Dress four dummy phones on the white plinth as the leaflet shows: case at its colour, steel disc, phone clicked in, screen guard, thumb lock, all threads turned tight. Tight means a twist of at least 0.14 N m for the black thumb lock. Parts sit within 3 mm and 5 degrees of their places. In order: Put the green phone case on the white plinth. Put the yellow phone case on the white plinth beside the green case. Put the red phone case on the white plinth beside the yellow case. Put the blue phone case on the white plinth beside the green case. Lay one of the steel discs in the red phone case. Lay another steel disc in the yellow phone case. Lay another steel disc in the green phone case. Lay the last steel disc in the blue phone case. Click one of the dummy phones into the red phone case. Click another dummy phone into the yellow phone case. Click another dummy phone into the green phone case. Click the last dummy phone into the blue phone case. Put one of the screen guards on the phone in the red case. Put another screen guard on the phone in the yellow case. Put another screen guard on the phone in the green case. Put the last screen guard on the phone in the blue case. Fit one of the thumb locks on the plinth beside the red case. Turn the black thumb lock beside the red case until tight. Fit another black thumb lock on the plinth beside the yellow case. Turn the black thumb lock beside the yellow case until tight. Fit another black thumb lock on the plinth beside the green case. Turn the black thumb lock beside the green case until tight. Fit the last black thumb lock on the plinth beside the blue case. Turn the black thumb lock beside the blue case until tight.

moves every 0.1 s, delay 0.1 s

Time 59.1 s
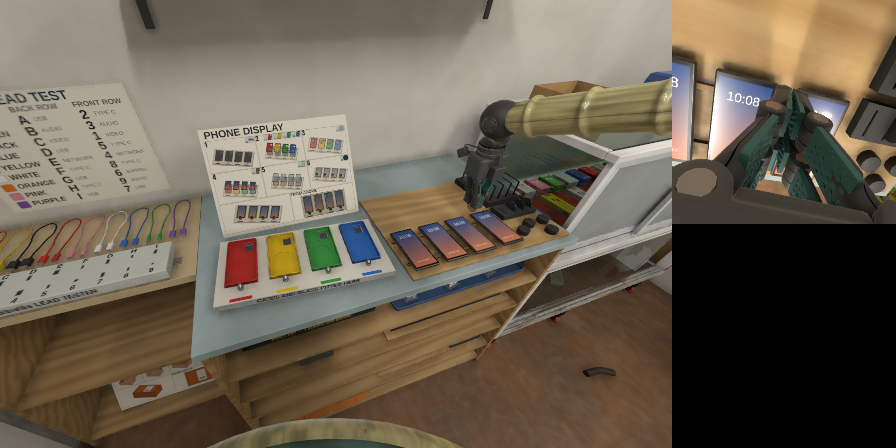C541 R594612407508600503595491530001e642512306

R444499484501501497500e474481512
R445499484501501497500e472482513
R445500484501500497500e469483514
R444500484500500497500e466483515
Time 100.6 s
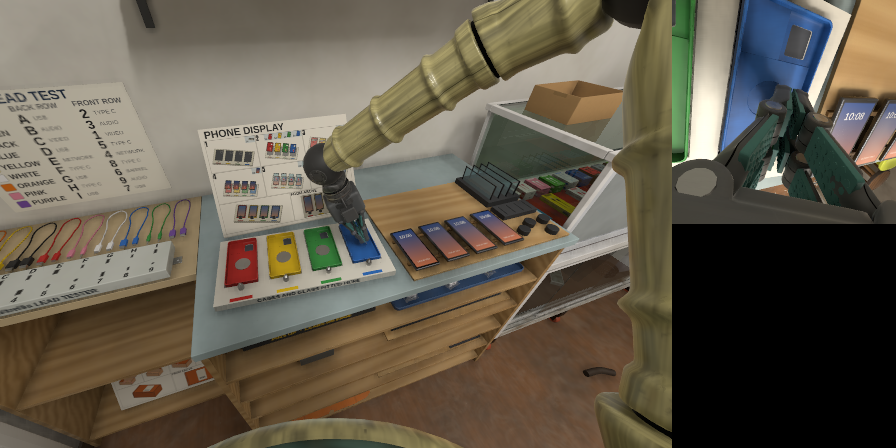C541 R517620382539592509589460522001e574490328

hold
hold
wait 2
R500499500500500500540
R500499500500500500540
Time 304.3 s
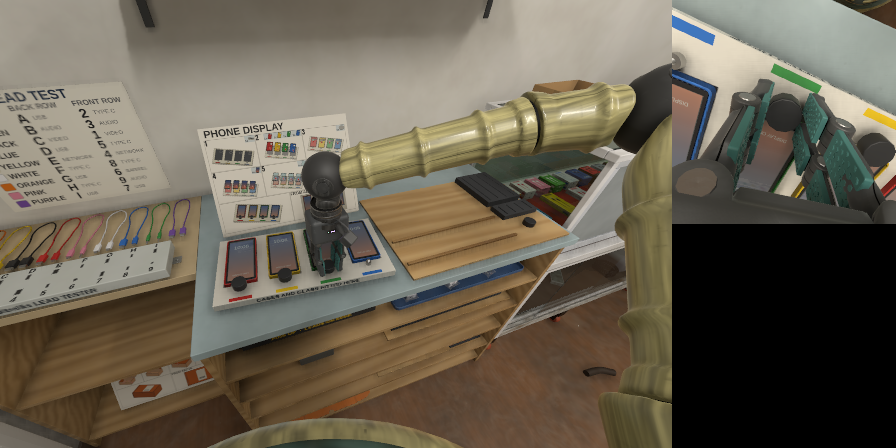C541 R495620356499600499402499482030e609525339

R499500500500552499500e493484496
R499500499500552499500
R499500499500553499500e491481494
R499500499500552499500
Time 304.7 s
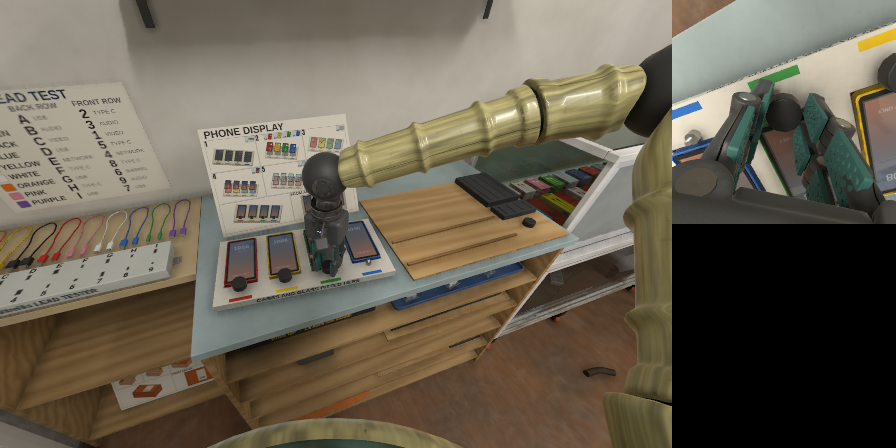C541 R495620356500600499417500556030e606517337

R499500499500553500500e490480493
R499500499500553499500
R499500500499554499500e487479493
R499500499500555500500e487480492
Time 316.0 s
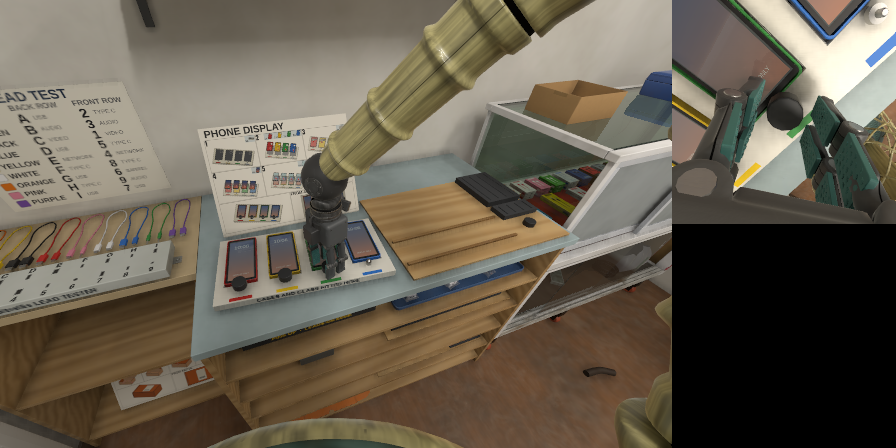C541 R496619356500600499563499422046e567474312

R522481506500495500500e535500494
R539485512499491500500
R549492516499489500500
R552497517500488500500e551512495
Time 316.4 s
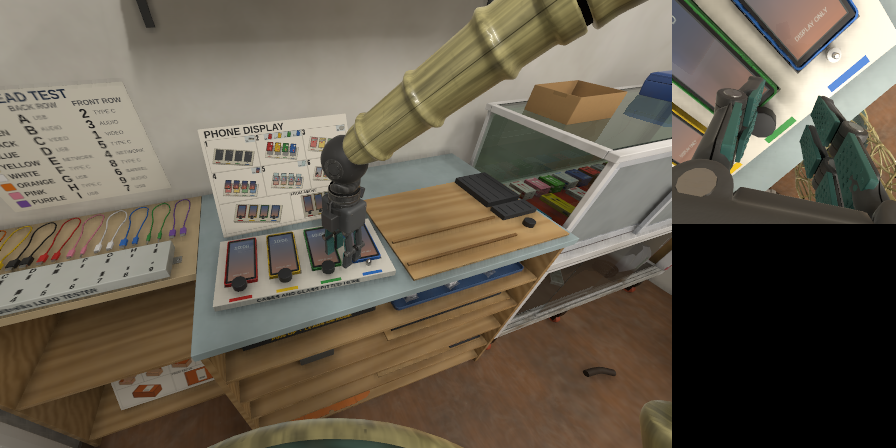C541 R510613361500600499572499430046e585475309

R553500517500487500500e552515495
R554501518500487499500e550516494
R554501518500488499500e547516492
R553500517500488499497e546517489
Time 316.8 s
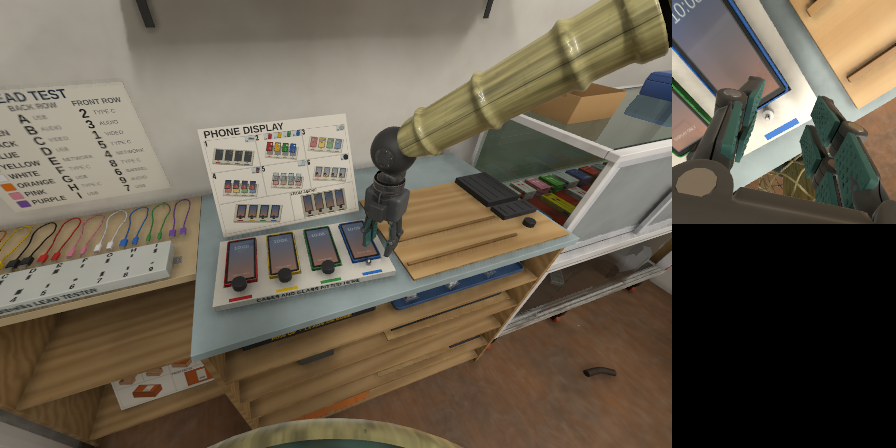C541 R533613368500600499583500445046e607482306

R553499517501488499500e544518488
R554500518501487499500e542518487
R554500518500487499500e539519487
R554500518500487499500e537520487
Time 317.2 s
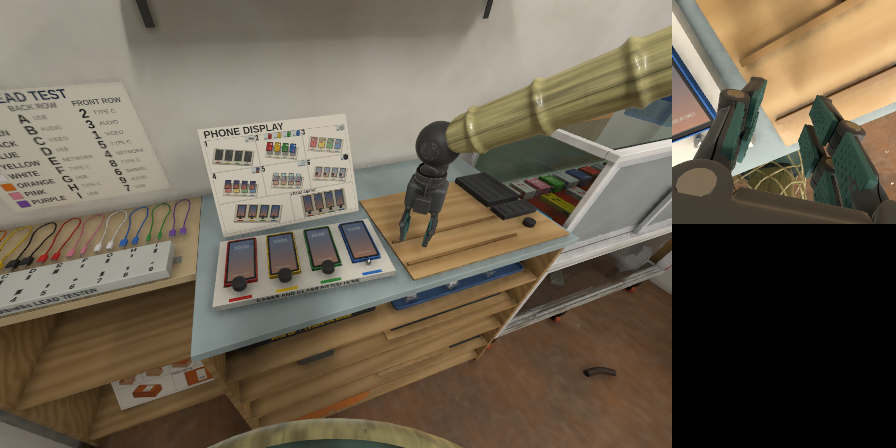C541 R556612376500600499592500462043e627491301

R554500518500488499500e535520486
R554500517500488499500e532520486
R553500517500487499500e530521487
R553499518501487500500e528521487
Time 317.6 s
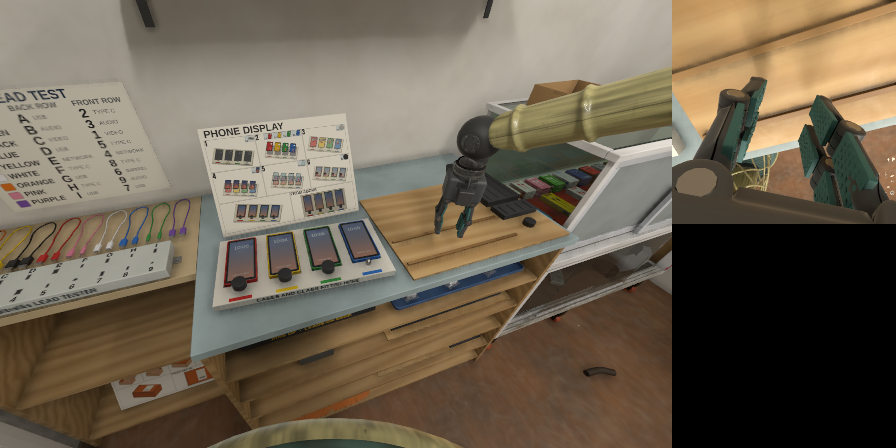C541 R580612383500600499598500480043e642501295

R554500519501488500500e525520488
R554500518500488499500e522520490
R553500518500487499500e520520492
R554499518501487499500e518519492
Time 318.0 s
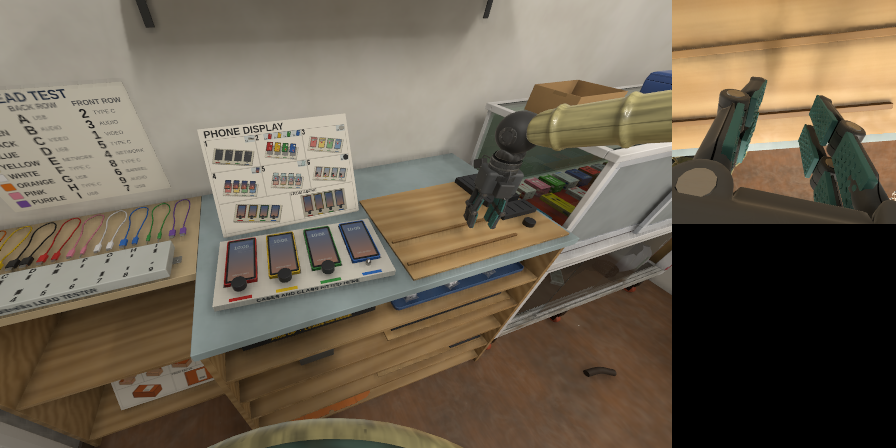C541 R603613391499600499600501498043e652510290

R554499518501487499500e515518494
R553499517500488499500e513518496
R553500518500488499500e511517498
R552502518501488499500e509516501
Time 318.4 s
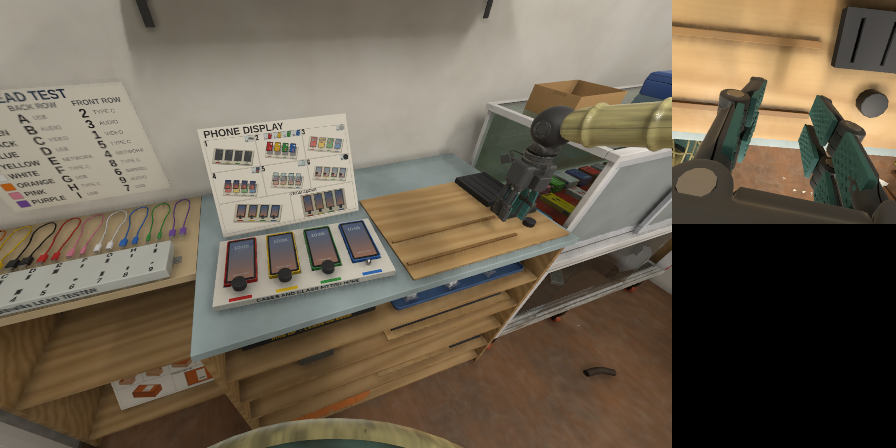C541 R626612398499600499599501517043e658518288

R547509516501489499500e507516503
R539515513500490499500e505517506
R527516510500493499500
R516513506501496499500
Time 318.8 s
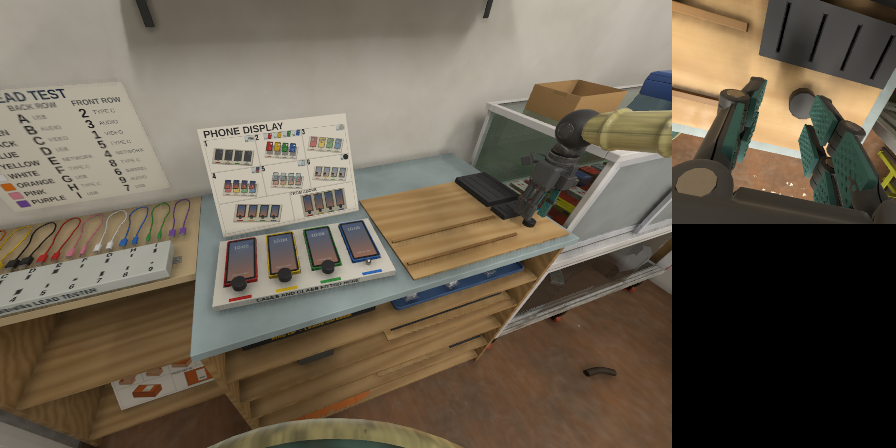C541 R643618404499600499595501531043e661525290

R506507503
R501502500
R499499500
hold
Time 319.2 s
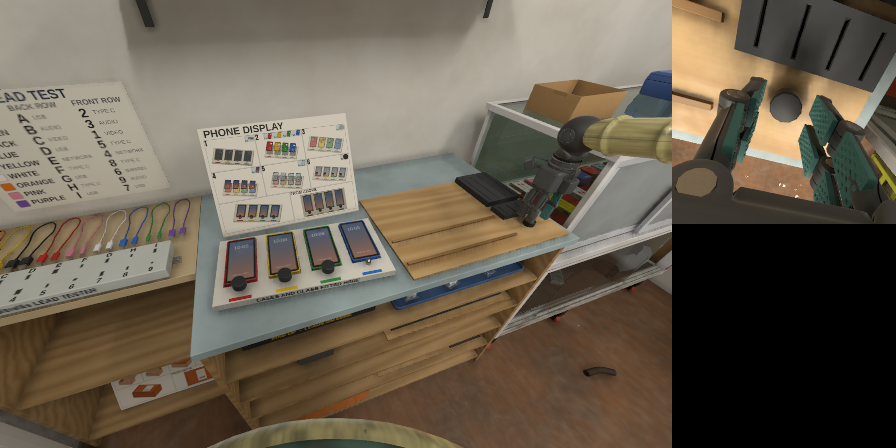C541 R645620405500600500595500532043e661526290

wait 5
R499499500
hold
hold
R500505500
R500512500
R500514500
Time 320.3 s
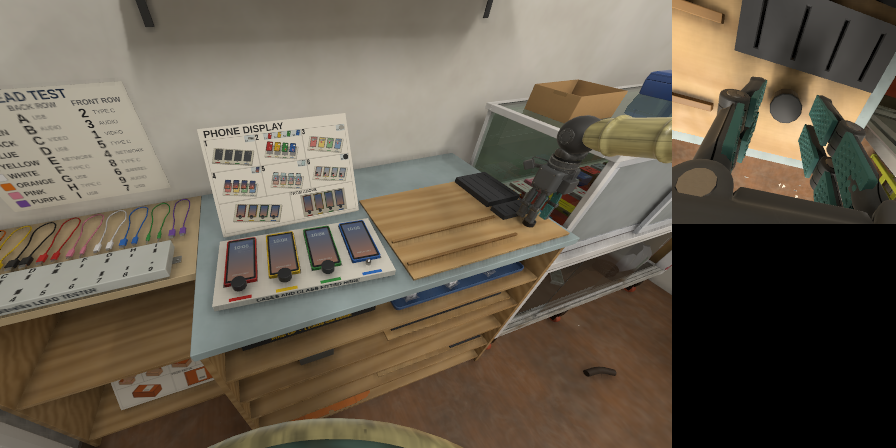C541 R646622405500600500595500532043e661527291

R500511500
R500506499
hold
R499499500
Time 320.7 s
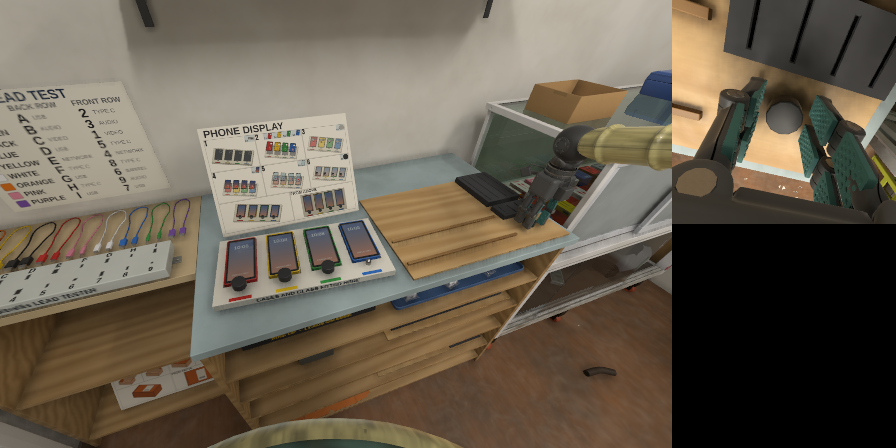C541 R646626405500600500595500532043e661528292

hold
R499499500500500500483
hold
hold
R499500500
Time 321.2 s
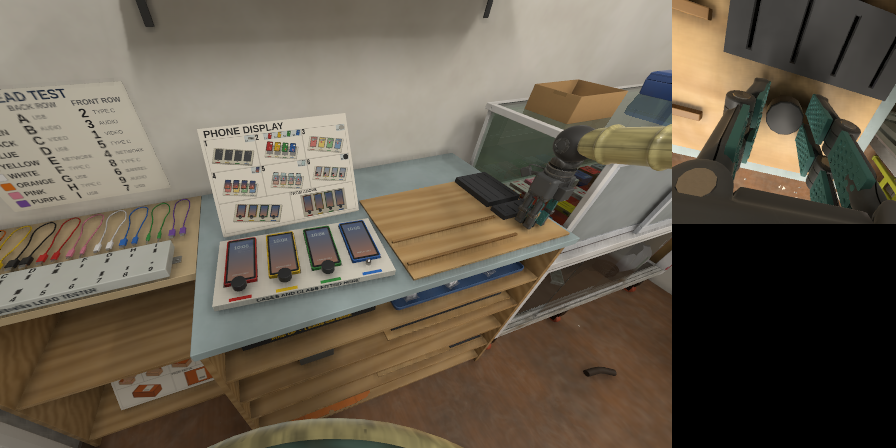C541 R646626405500600500595500532030e661528292

hold
hold
R497490499
R492479497500499500500e501494494
R479470493500497500500e500489491
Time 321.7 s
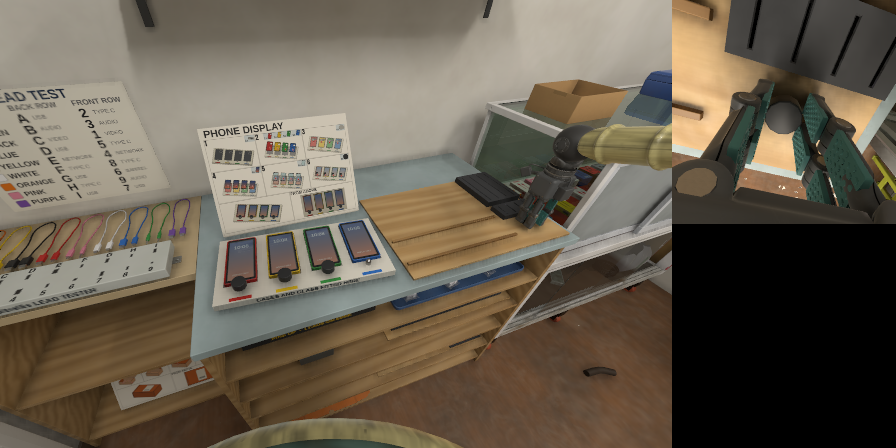C541 R645623404500600500595500532030e661526290

R466469488500495500500e498485491
R455477485499494500500e496484493
R449488483499493500500e495487497
R447496482499493500500e494489500
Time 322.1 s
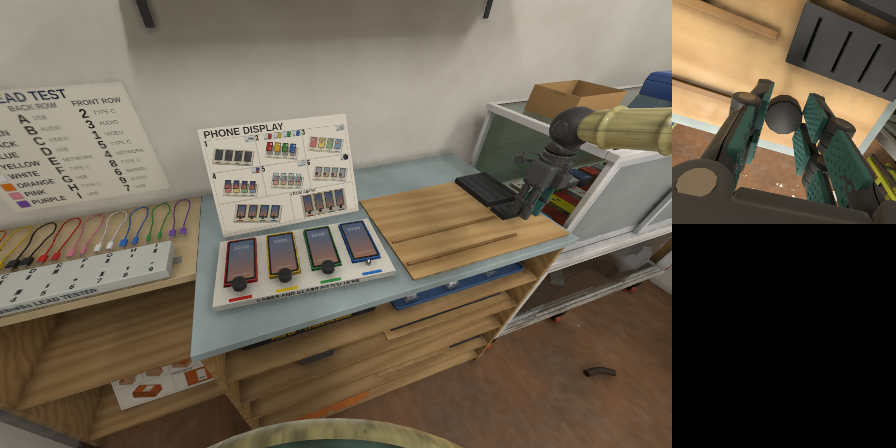C541 R630613399500600500592500539030e660520287

R446499481500493500500e493489502
R446500482500492501500e491489504
R446499482500492501500e490489506
R447500482499493501500e489489508
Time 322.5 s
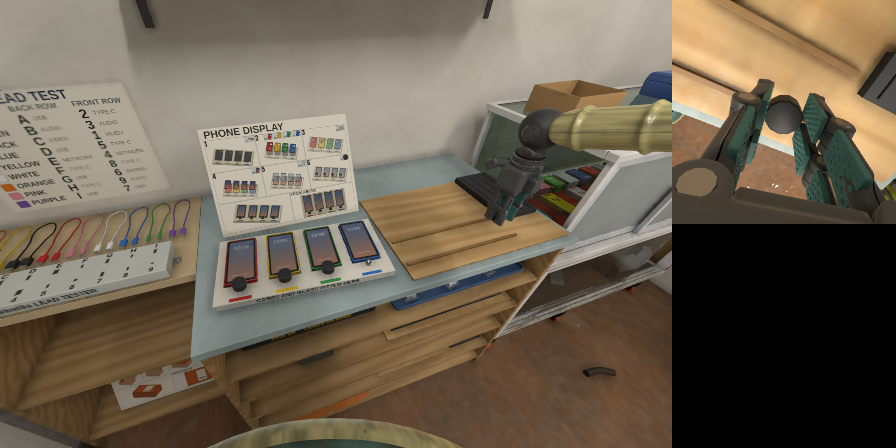C541 R607612392501600501587499549030e656515289

R446500482499493501500e486488510
R446500482500492501500e484488512
R446500482500492500500e483488513
R446500482500493500500e482488515
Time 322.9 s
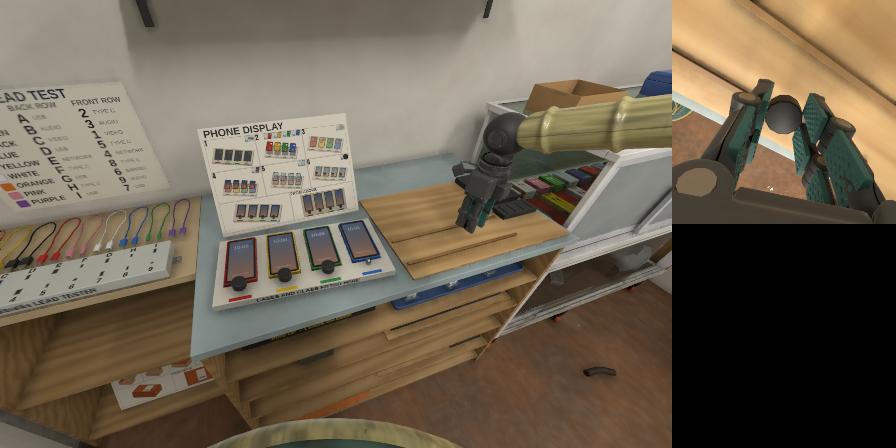C541 R584612384501600500581499559030e649509294

R447500482499493501500e479488516
R446499482499492501500e477487517
R446500481500492501500e475487518
R446500482500493501500e474488519
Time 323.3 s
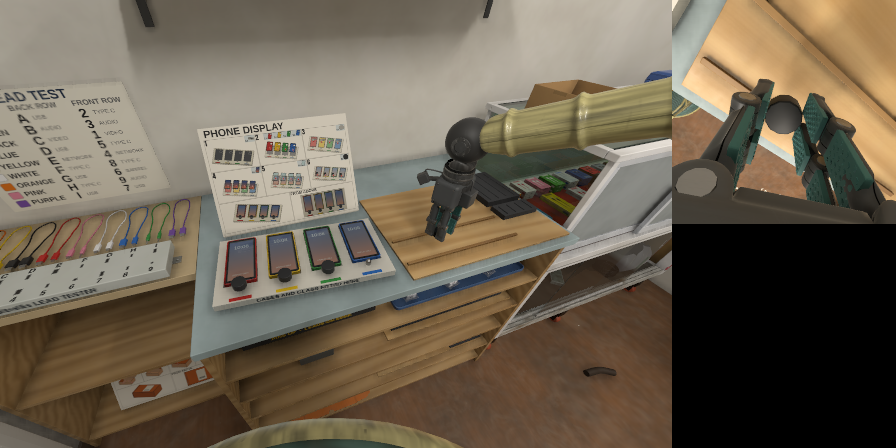C541 R561612376501600500574499568030e639503301

R446500482500493501500e471489520
R446500482500492500500e469489520
R447500483500492501500e467489520
R450503484500493501500e468491520
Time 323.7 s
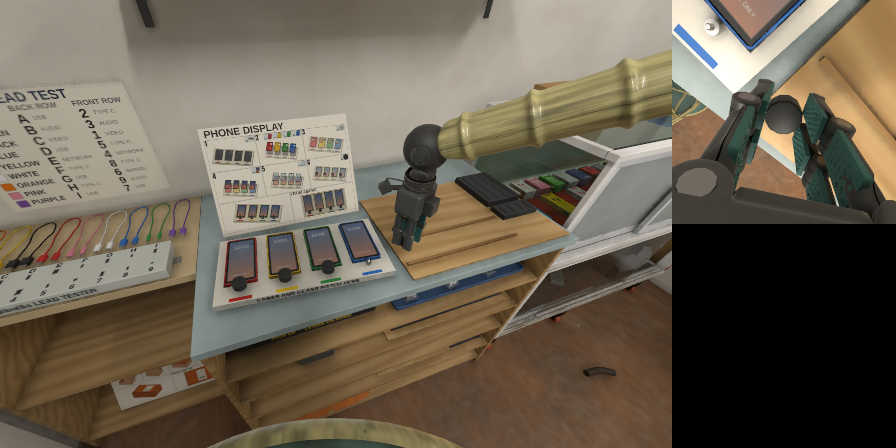C541 R538612368501600500566499575030e625497310

R456506486500494501500e470495519
R468507489500496501500e477498515
R479506493499497501500
R490504496
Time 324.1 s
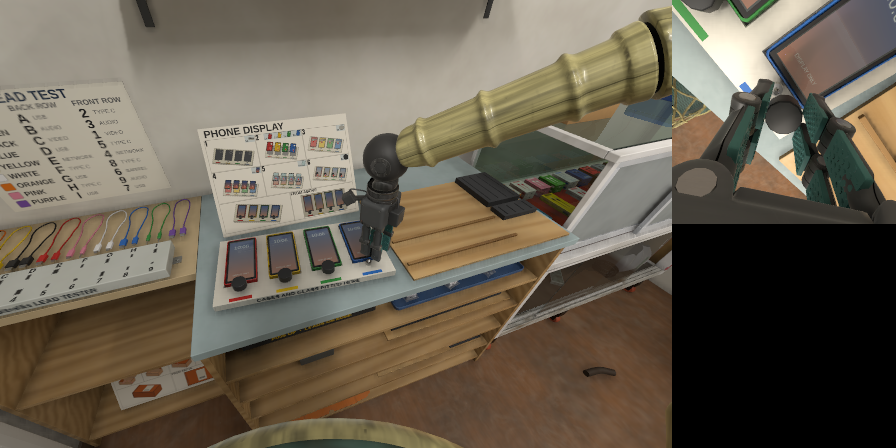C541 R522615362501600500560499580030e615496316

hold
R499500500
hold
hold
